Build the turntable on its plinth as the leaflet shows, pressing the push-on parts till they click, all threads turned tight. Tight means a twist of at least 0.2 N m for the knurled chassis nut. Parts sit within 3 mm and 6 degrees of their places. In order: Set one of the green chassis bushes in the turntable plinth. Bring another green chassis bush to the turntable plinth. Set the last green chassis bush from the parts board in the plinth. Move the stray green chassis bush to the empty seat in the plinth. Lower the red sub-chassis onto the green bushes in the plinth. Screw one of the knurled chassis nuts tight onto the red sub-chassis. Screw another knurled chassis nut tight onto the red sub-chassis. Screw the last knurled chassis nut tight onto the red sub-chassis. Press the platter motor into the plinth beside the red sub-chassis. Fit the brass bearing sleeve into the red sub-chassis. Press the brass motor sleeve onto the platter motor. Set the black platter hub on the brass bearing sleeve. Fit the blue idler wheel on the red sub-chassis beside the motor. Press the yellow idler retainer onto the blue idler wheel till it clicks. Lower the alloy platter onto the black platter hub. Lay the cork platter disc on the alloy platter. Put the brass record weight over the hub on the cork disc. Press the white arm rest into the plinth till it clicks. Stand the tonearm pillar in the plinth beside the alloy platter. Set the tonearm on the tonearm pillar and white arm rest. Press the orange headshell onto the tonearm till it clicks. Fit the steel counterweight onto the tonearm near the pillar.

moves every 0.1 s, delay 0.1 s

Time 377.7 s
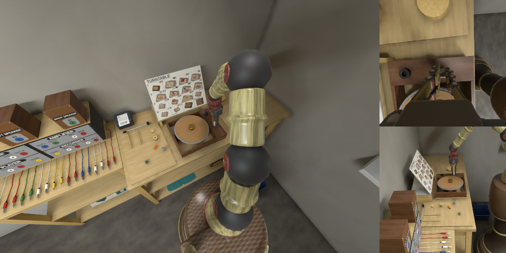C553 R546694405518598509543500410013e537550327

R499508498
R499511498
R499512498
hold
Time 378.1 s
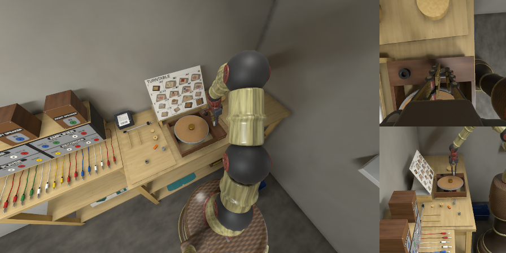C553 R546694407518598509543500410013e536551330

hold
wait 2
R500507498
R500502498
R500499498
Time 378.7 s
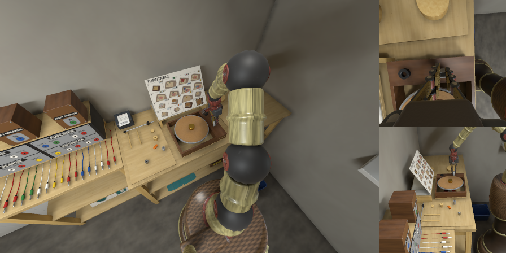C553 R546694407518598508543500410013e536551329

R500497498
hold
hold
hold
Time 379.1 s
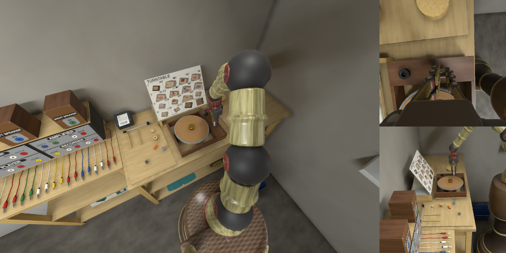C553 R546694405517598509543500410013e537550327

hold
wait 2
R500499499
R500499499500500499500
hold
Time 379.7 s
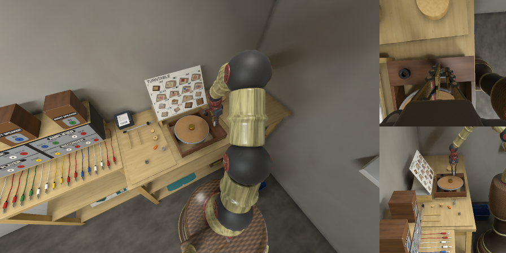C553 R546694405517598509543500410013e537550327

hold
hold
hold
R500499499500500499525
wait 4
